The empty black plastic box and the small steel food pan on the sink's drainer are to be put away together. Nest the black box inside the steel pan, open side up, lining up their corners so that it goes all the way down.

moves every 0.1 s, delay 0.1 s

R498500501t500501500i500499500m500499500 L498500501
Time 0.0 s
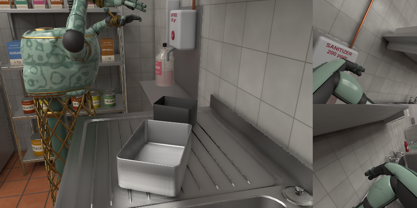C520 R485494490581538545549499413081t513490603i518589604m503590605e434520455 L467508580525520405405527481081t513510603i518411604m503411605e400524656

R500506500499499500500t500509501i500491501m500491500
R503516498497497500500t500511501i500487501m500488500 L499500500
R507527496495495501500t500514501i500487501m500488500
R510537494493493502500t500512500i500488500m500488500
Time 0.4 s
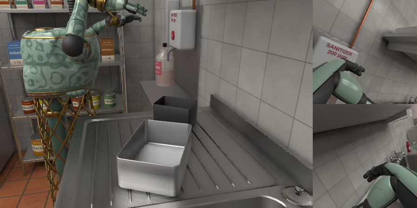C520 R486501489578541547553495415064t513501605i518576606m503578605e432526453 L467508580525520405405527481081t513510603i518411604m503411605e400524656

R511544494491490503500t500512500i500489500m500488500
R511547494489488503500t500510500i500491500m500488500e478542498
R512547493488488503500t500511499i500495499m500497499e474538501 L498500501
R511546494488488503500t500502500i500497500m500497500
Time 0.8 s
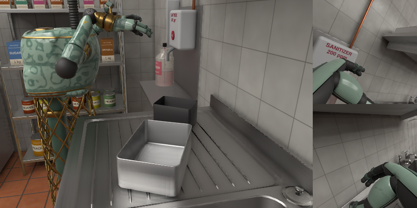C520 R492522486568552552567485427039t513514605i518565605m503566605e423545452 L467508580524520405405527481081t513510603i518411604m503411605e400524656

R511545495488487503500t500506499i500494499m500496499
R512545495488487504500t501518496i500486497m500491498
R513546494488488504500t500505500i500497500m500499500
R513546494488489503500t500494501i500505501
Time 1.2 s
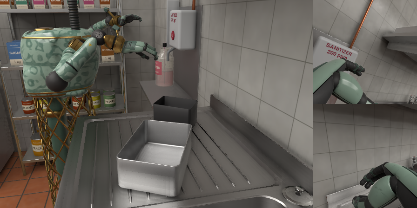C520 R498543483555564554581477445019t513526603i518555604m503560604e414554454 L467508580525520405405527481081t513510603i518411604m503411605e400524656

R511542495490490502500
R509536496492492502500t500493501
R507530497494494501500i500502500
R505524498495496501500
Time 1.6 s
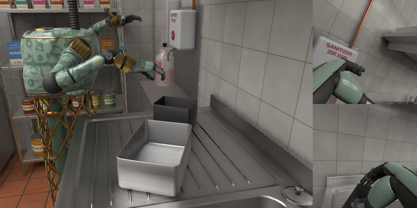C520 R502560481546572552587473459035t513515605i518563605m503564605e411555455 L467508580525520405405527481081t513510603i518411604m503411605e400524656

R502514499497498501500
R500505500499499500500
hold
hold
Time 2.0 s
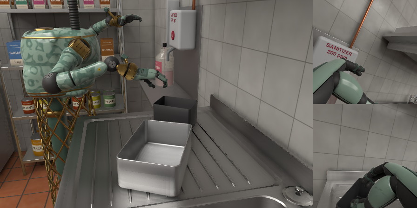C520 R503564481545574551588473462036t513515605i518564605m503564605e411555455 L467508580525520405405527481081t513510603i518411604m503411605e400524656

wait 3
R498498501
hold
hold
R499501502t500502500i500499500
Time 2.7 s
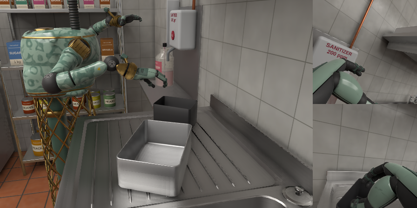C520 R503564481545574551588473462036t513515605i518564605m503564605e411555455 L467508580525520405405527481081t513510603i518411604m503411605e400524656

R498508502t500506500i500495500m500496500
R498517502
R498524502t500506500i500495500m500496500
R497528502i500496500m500496500e496510505
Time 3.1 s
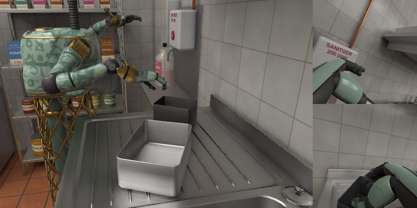C520 R503569481545574551588473462027t513520605i518559605m503560605e410557456 L467508580525520405405527481081t513510603i518411604m503411605e400524656

R497527502t500501500i500499500m500501500e497510505
R498524502t501509498i500494499m500497500e499507504
R499519501t500501500i500499500e500505503
R499513500t500508498i500495499
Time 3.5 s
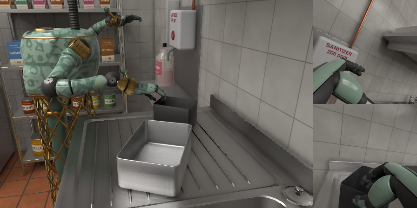C520 R502581482545574551588473462018t513526604i518555605m503558605e408560458 L467508580525520405405527481081t513510603i518411604m503411605e400524656

R499507500t499497500i500501500
hold
Ri500502501
hold
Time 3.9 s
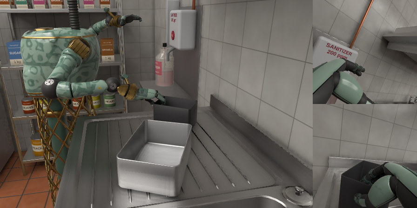C520 R503584482545574551588473462018t513525604i518555605m504556605e408561458 L467508580525520405405527481081t513510603i518411604m503411605e400524656

Rt500503500i500497500m500496500
Rt500504501i500495500
Ri500495500m500496501
Rt500504500i500495500m500495500
Rt500505500i500494500m500495500
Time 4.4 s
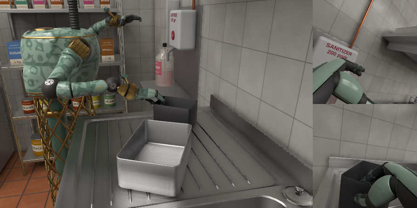C520 R503584482545574551588473462011t513527605i518551606m504552606e408561458 L467508580525520405405527481081t513510603i518411604m503411605e400524656

Rt500505500i500494500m500494500
Rt500505500i500494500m500495500
Rt500505500i500495500m500495500
Rt501507497i499494497m500498498
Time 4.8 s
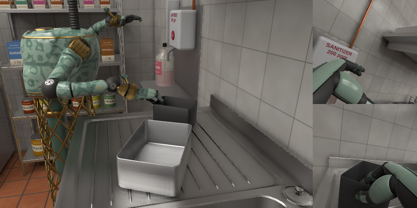C520 R503584482545574551588473462001t513532605i518546607m504545606e408561458 L467508580525520405405527481081t513510603i518411604m503411605e400524656

Rt502521490i498485492m500495496
Rt504532481i498478487m501491494
Rt505533479i499476486
R498498501t505531481m500490495
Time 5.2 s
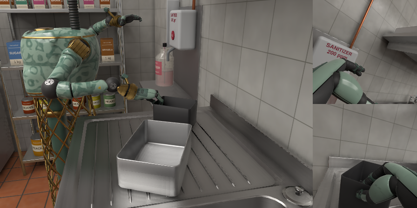C520 R503584482544574551588473462000t513535604i516545605m505544604e408561458 L467508580525520405405527481081t513510603i518411604m503411605e400524656

R498491499
R499482498m500490494
R499471496
R499463494500502500500
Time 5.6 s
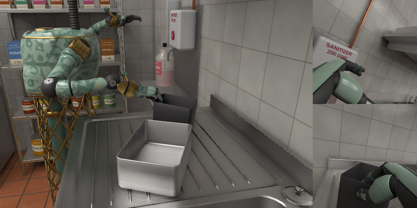C520 R503578481544574551588473462000t514535603i518545605m504543604e409558456 L467508580525520405405527481081t513510603i518411604m503411605e400524656

R499460492500508500500
R499461489500515500500
R499466486500518499500
R498472484500518499500
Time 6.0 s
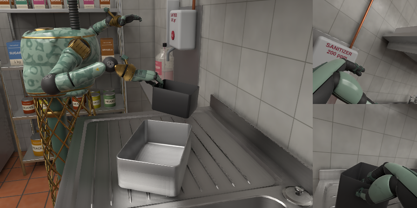C520 R503561476551574543582474449000t515535603i518545605m507544604e412556455 L467508580525520405405527481081t513510603i518411604m503411605e400524656

R499477482499518499500
R500482480499518499500
R499486478500517499500
R499490477500517500500
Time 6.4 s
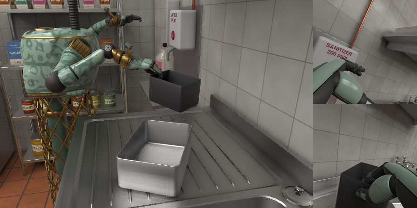C520 R504552467562574527564473428000t515535603i518545605m507544604e416553454 L467508580525520405405527481081t513510603i518411604m503411605e400524656

R499493477499518500500
R500495478499518499500
R500497478499517499500
R500500477500517500500
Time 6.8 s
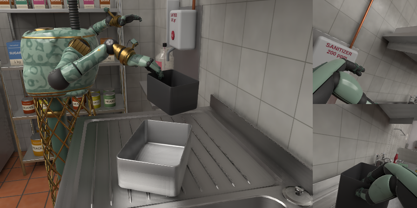C520 R505549455567574510542473414000t515535603i518545605m507544604e419550453 L467508580525520405405527481081t513510603i518411604m503411605e400524656

R500502477500518500500
R500502477499518500500
R500503476499518500500
R500503475500518500500
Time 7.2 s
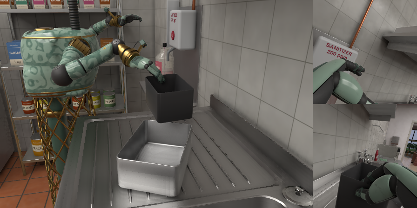C520 R505551444567574491518473405000t515535603i518545605m507544604e424545452 L467508580525520405405527481081t513510603i518411604m503411605e400524656

R500503474500517500500
R500503473499517500500t501530482m497489494
R500503472499517500500
R500503472499515500500
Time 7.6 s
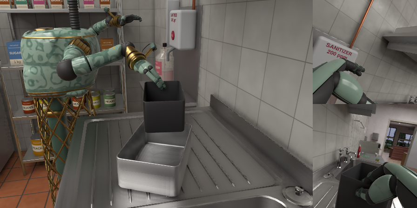C520 R506553431562574474492473404000t515535604i518545605m507543604e429540452 L467508580525520405405527481081t513510603i518411604m503411605e400524656

R500502476499511500500
R500501482500508499500
R499500491500504499500
hold
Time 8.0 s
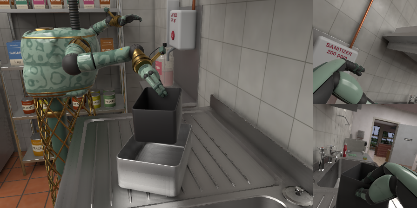C520 R507554420557574465476473407000t515535604i518545605m506543604e432537452 L468508580525520405405527481081t513510603i518411604m503411605e400525656

R498499502499500500500
hold
R499501501
R499509500498501501500
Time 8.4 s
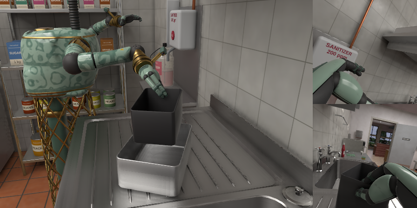C520 R507554420557574464476473407000t515535604i518545605m506543604e432537452 L467508580525520405405527481081t513510603i518411604m503411605e400525656

R499518500497503502500
R499527500497503502500
R499533501498502501500
R499534502
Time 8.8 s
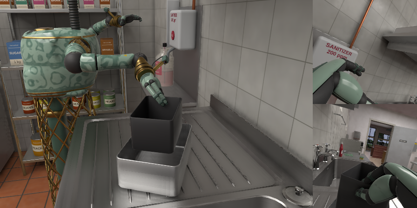C520 R507564419554574459473469409000t515535604i518545605m506543604e435536453 L468508580525520405405527481081t513510603i518411604m503411605e400524656

R499533502
R499529502
R498524502
R498517501
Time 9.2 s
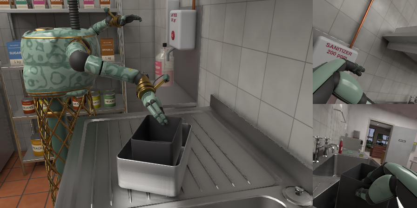C520 R508578420554573459473469409000t515535604i518545605m506543604e439535454 L467508580525520405405527481081t513510603i518411604m503411605e400525656

R498511501
R498506501
hold
hold
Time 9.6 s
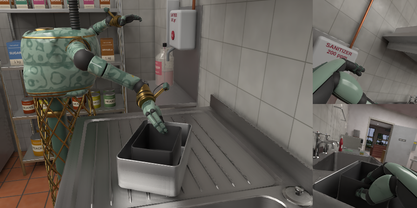C520 R508583420554573459473469409000t514535603i518545605m506543604e441534455 L467508580525520405405527481081t513510603i518411604m503411605e400525656

hold
Rt500516492i499487494m498493496
Rt501500500i500499500m500499500
R498499500t500499500i499502500m501502500
R498498499t500498500i499503500m501503500
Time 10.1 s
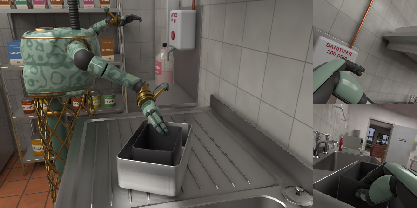C520 R508583420554574459473469409000t515533604i519545606m506544605e441535455 L467508580525520405405527481081t513510603i518411604m503411605e400524656

R498494500t499498500i500504500m501504500
R497488502t499493500i500508500m500508500
R495480503t499484500i500516499m500515500
R494473504500501500500t499484500i500515499
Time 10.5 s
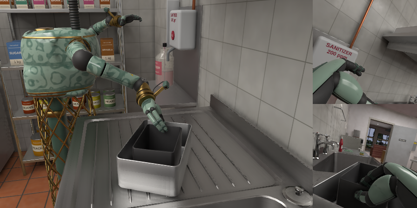C520 R507579420554574459473469409010t514528604i518552606m507551605e437535454 L468508580525520405405527481081t513510603i518411604m503411605e400524656

R493467506500505500500i499510500m498511500
R492463507499509500500m497506500
R492465508499510500500
R492469508500510500500
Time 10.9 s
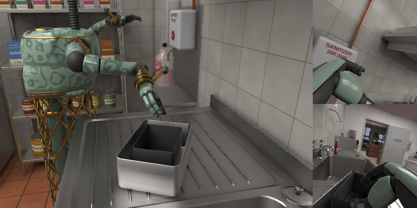C520 R504565422550574454465469412037t513515604i518565605m505564605e436534453 L467508580525520405405527481081t513510603i518411604m503411605e400524656

R493474507500508500500
R493480505500505500500
R495488503500503500500
hold
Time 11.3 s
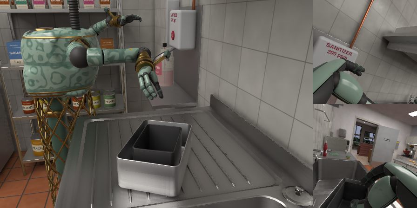C520 R502554424545574450456469416038t513514604i517565605m504565605e438532454 L468508580525520405405526481081t513510603i518411604m503411605e400524656

hold
hold
hold
hold
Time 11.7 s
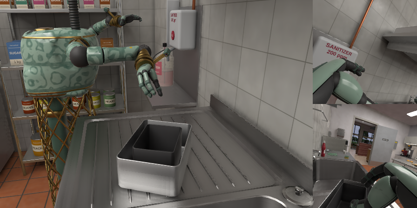C520 R501554424544574449456469416038t513514604i517565605m504565605e438532454 L467508580525520405405527481081t513510603i518411604m503411605e400524656

hold
hold
hold
hold
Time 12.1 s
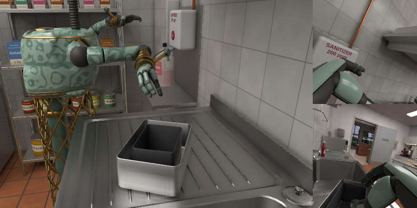C520 R501554424544574449456469416038t513514604i517565605m504565605e438532454 L467508580525520405405527481081t513510603i518411604m503411605e400524656

done
